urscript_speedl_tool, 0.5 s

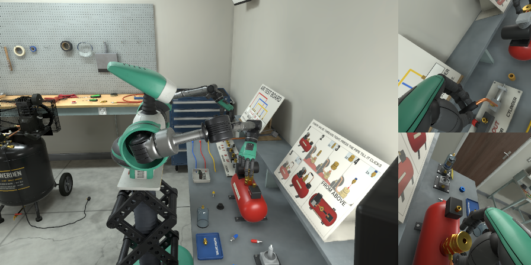R 240 610 1046, -1 100 1, -34 0 -94, 44, tips 15 17 124, 24 76 125, 6 77 125, -10 41 64, -22 39 58. L 170 515 1483, 1 100 0, -89 1 45, 8, tips 15 -35 124, 23 -58 125, 6 -58 125, -10 -43 56, -22 -42 51. Base. Camera 818, 0 37 93, 100 0 0

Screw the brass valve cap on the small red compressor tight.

speedl(in_tool([0.002, 0.001, 0.003, -0.01, 0.00, -2.22]), a=5) # right
rq_move(139) # right
set_thumb([0.000, 0.000, 0.000]) # right
set_index([0.000, 0.000, 0.000]) # right
set_middle([0.000, 0.000, 0.000]) # right
set_ring([0.000, -0.001, 0.004]) # right
set_little([-0.001, 0.001, 0.002]) # right
speedl(in_tool([0.000, 0.000, 0.000, 0.00, 0.00, 0.00]), a=5) # left
rq_move(255) # left
set_thumb([0.000, 0.000, 0.000]) # left
set_index([0.000, 0.000, 0.000]) # left
set_middle([0.000, 0.000, 0.000]) # left
set_ring([0.000, 0.000, 0.000]) # left
set_little([0.000, 0.000, 0.000]) # left
set_base([0.000, 0.000, 0.000])
